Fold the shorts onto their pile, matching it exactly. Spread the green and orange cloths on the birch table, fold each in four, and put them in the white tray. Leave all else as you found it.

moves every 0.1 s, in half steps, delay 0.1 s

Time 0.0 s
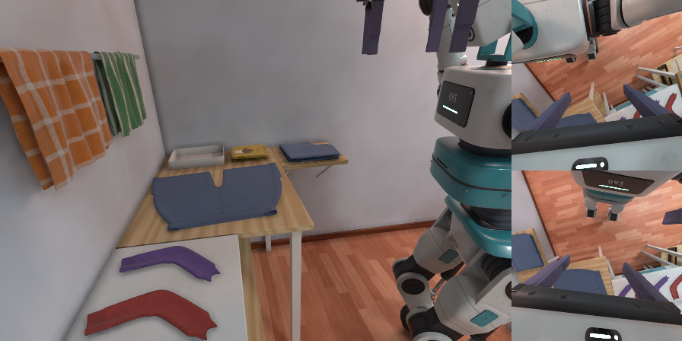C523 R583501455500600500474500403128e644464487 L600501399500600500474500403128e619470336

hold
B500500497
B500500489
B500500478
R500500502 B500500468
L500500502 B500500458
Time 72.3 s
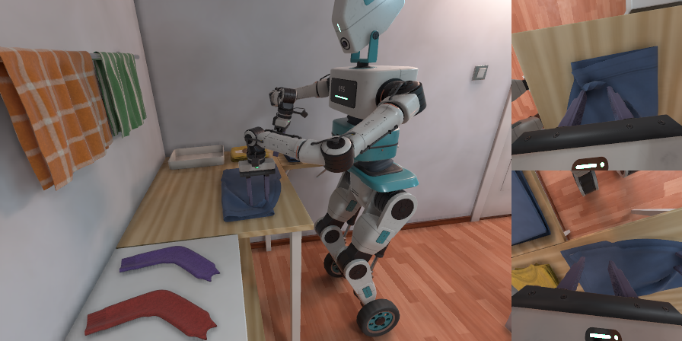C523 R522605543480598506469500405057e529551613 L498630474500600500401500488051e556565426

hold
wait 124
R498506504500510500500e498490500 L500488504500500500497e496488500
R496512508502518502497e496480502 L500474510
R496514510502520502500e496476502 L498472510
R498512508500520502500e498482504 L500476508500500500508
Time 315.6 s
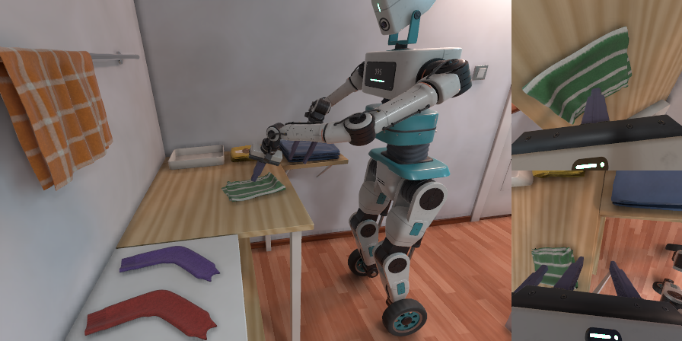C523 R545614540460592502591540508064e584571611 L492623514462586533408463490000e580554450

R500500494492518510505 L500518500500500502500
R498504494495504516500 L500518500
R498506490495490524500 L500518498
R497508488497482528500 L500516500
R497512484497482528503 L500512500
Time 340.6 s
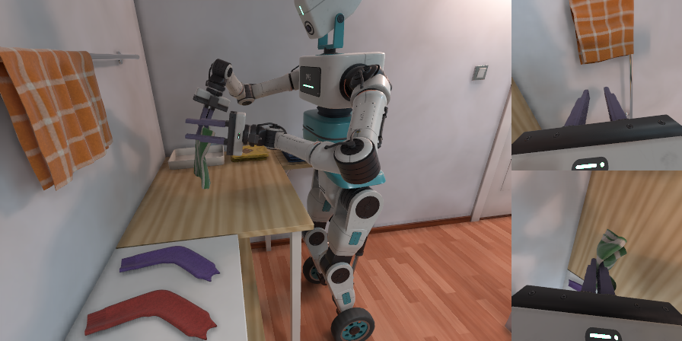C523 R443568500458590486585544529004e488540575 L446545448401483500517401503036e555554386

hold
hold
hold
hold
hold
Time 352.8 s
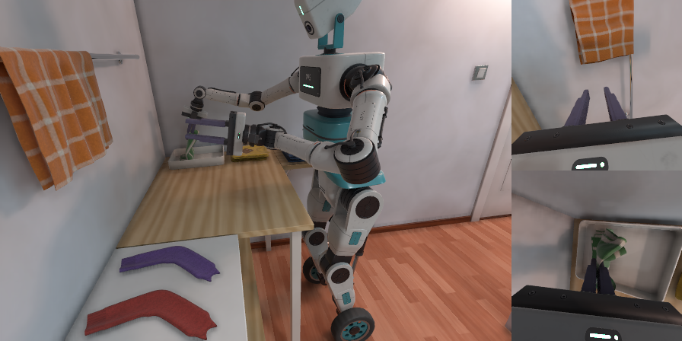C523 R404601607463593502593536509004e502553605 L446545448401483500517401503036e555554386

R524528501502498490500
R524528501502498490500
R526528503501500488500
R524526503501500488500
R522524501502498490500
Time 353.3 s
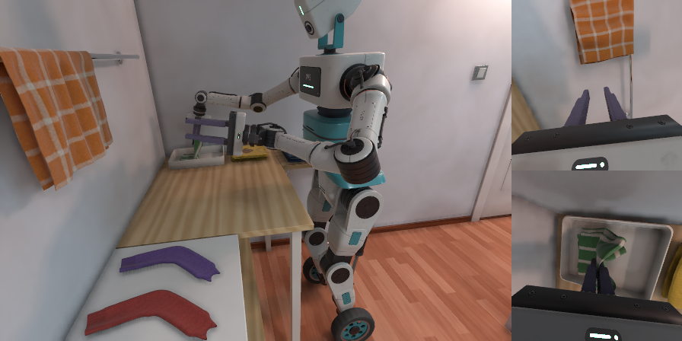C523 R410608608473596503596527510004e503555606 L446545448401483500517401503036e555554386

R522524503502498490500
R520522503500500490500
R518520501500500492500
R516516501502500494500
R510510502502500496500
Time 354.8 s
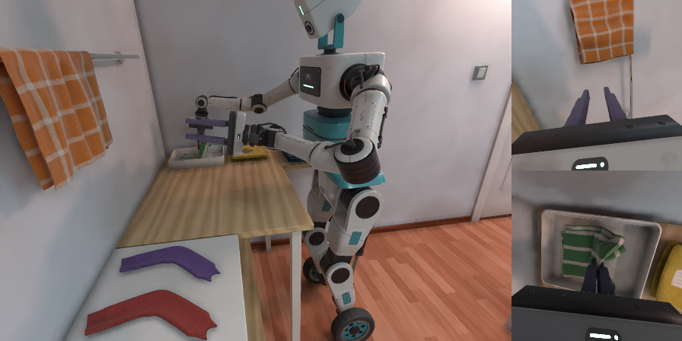C523 R417616608482598503598517512004e504557606 L446545448401483500517401503036e555554386

R518516503
R520520501500500496500
R520520501
R522520503500500498500
R522520503500500498500
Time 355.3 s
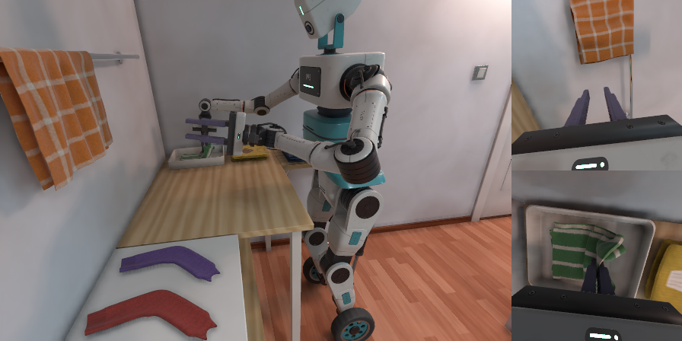C523 R422621609485599504598515512004e508560608 L446545448401483500517401503036e555554386

R522520503
R522520501
R520520501
R520518503
R518516503
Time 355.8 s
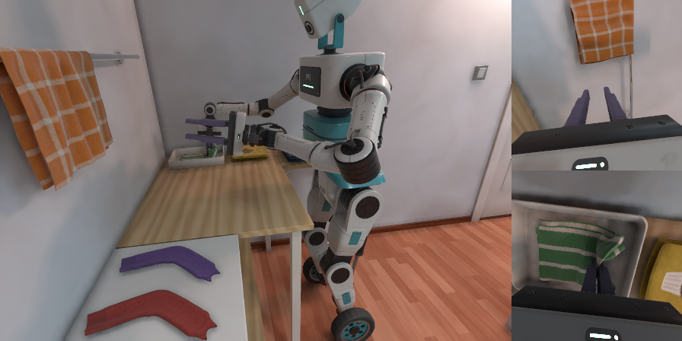C523 R428626610485599504598514512004e513564612 L446545448401483500517401503036e555554386

R514512501
hold
R504504500
hold
hold
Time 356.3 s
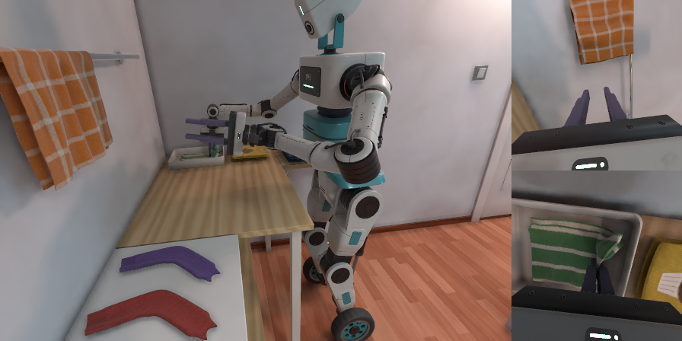C523 R431628610485599504598515512004e516565614 L446545448401483500517401503036e555554386

R506502502500500498510
R512500503500500498520
R514500503
R512500501500500500526
R508500500500500498500
R506496500500500496500
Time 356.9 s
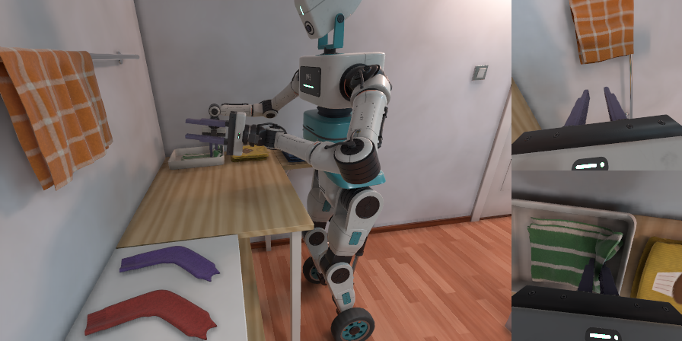C523 R434628611485599504598514512023e519566615 L446545448401483500517401503036e555554386

R506490500500500494500
R506484502
R510480502
R512476501
R514474501
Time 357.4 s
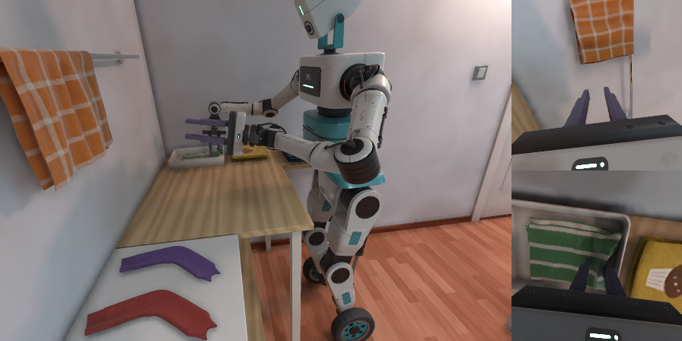C523 R436625611488599504599511512030e519565616 L446545448401483500517401503036e555554386

R514472501500500502504
R512468501500500506500
R508466502498500508506
R496460500498500510500
R488458499498498510500
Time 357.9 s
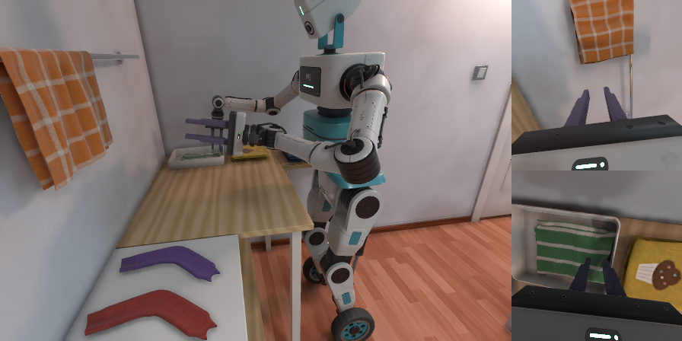C523 R439617611484599504598516511034e523563621 L446545448401483500517401503036e555554386

R490470498498500506500
hold
R498500500
hold
hold
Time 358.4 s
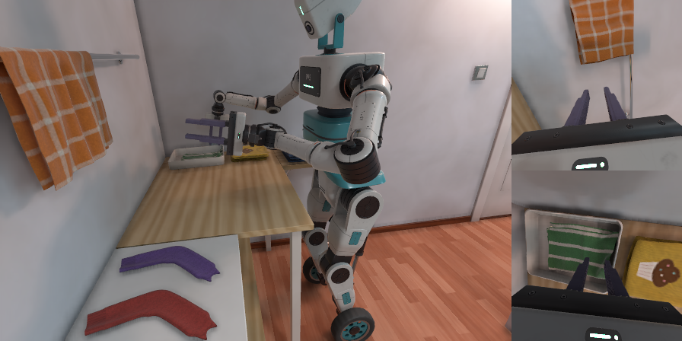C523 R438610611479598503597520511036e524562623 L446545448401483500517401503036e555554386

hold
R488502497502500496514
R474506493504500490530
R468508491505500486500
R470510491507500486540
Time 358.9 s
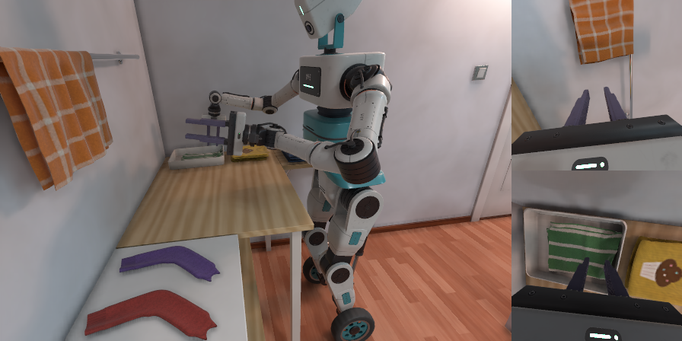C523 R434611610484599504598515512036e519561619 L446545448401483500517401503036e555554386

R476514493507500486538
R482518495507500484528
R490524498505500488500
R498528500504500496500
R500534500
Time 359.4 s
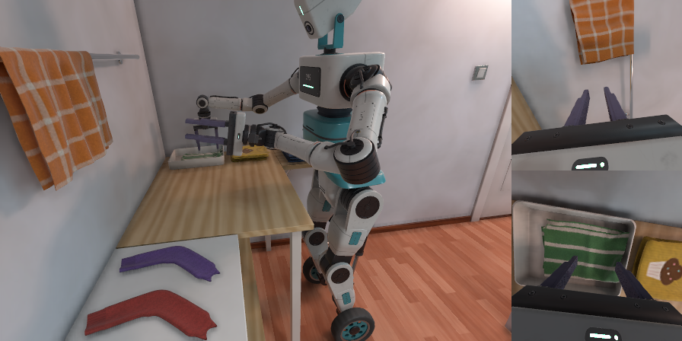C523 R429617609498600510599501512092e505557607 L446546447401483500517401503036e555554386

R500540500
R500540500500500500500
R500534500
R500528500
R500524500
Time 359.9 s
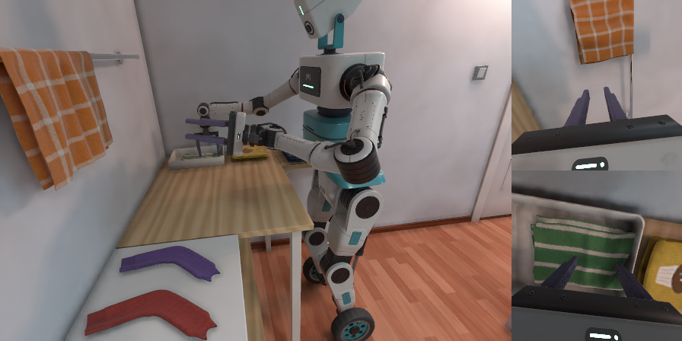C523 R429627609498599510599501512092e505560605 L446545448401483500517401503036e555554386

R500514500
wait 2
R500500500
hold
R498502500502500500500
R496502500504500500500
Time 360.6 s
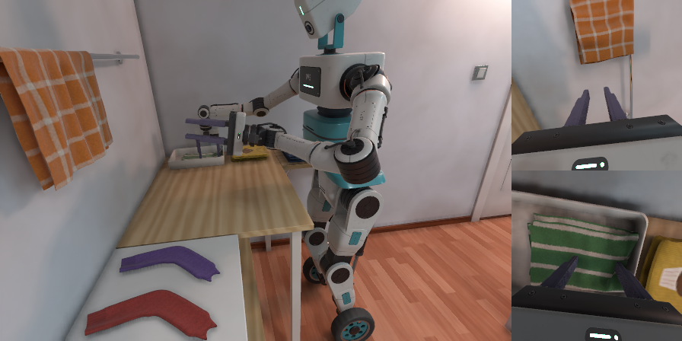C523 R429629609498599510599501512092e506560604 L446545448401483500517401503036e555554386

R492500498
R488500499
R484500499
R484500499
R484500497
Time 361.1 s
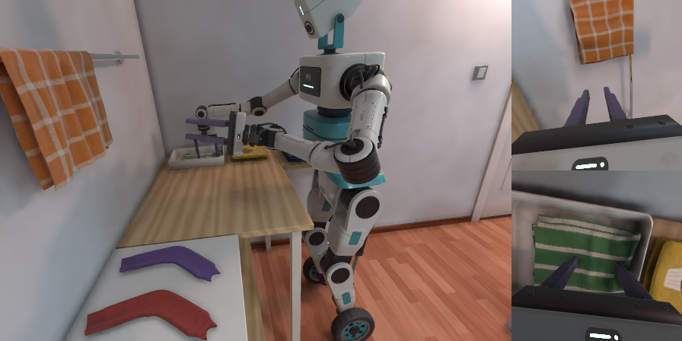C523 R426629608498599512599501512092e503559601 L446545448401483500517401503036e555554386

R484498499
R488498499
R492500500
R496494500
R500486500
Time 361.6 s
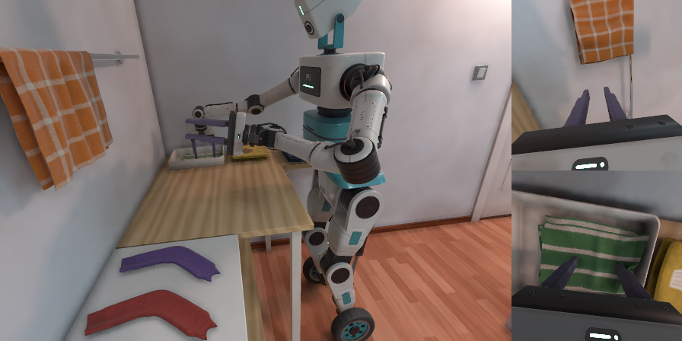C523 R423629608498599512599501512092e499556597 L446545448401483500517401503036e555554386

R506478502500500504500
R512468501498500508483
R512460501497500512500
R506454500497500516468
R500452494495500516500
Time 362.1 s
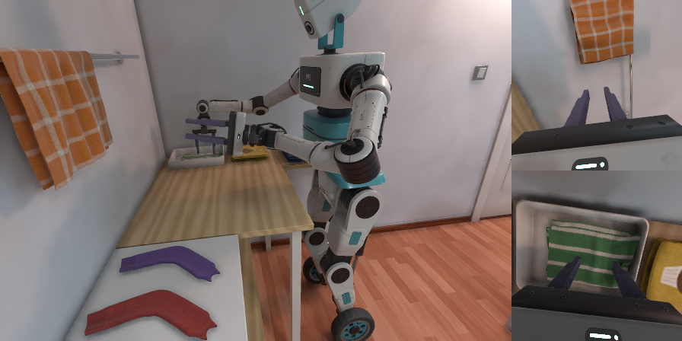C523 R425620608490599511599509512067e505559605 L446545448401483500517401503036e555554386

R498452490493500516488
R495456488495500516500
R495462488495500514500
R498478492
hold
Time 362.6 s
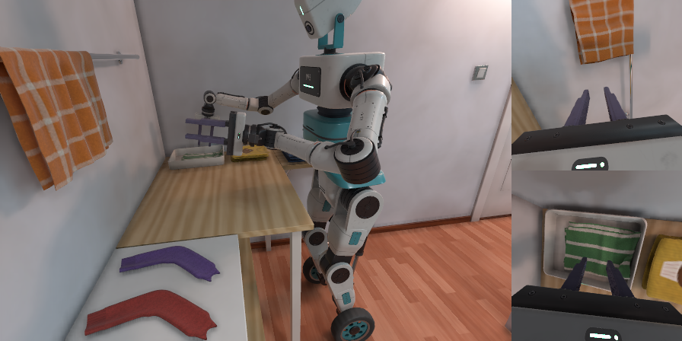C523 R424608605475597506596524511048e512560614 L446545448401483500517401503036e555554386

R498500498
hold
R500502500500500500488
R496512504500500498500
R490524510500500496476
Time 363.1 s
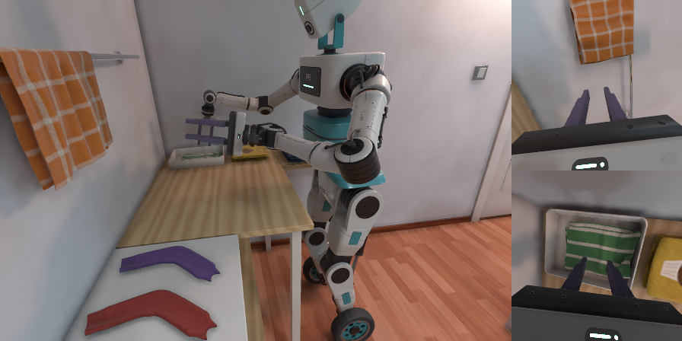C523 R424609605475597506596524511048e512560614 L446545448401483500517401503036e555554386

R487534513500500496500
R487538515502500494485
R485538515502500494500
R487538513502500494488
R487534513502500496500
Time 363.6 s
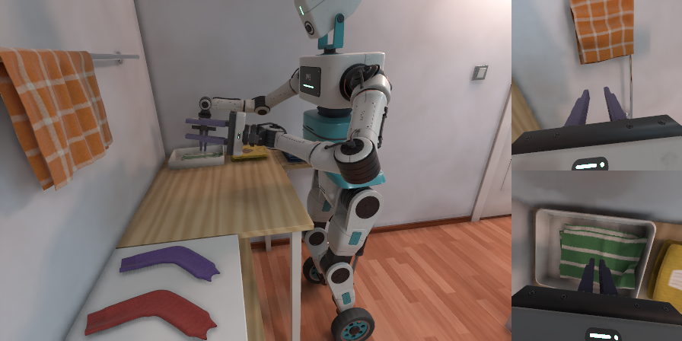C523 R420618609481598506598518512001e508559609 L446545448401483500517401503036e555554386

R488530511502500498500
R494528506500500498500
R498526502
R500522500
R500520500
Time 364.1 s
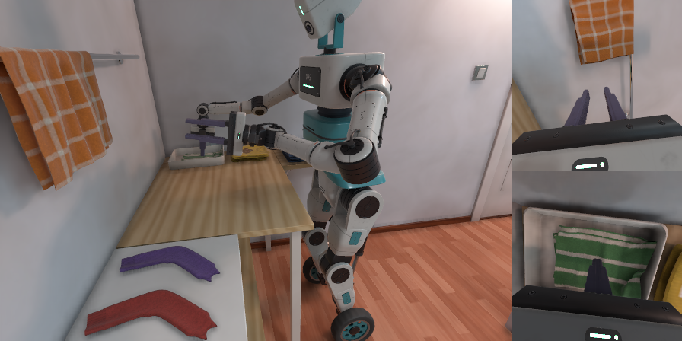C523 R418627611484598506598515512000e504558604 L446545448401483500517401503036e555554386

R500516500
R500512500
R500508500
R500506500
hold
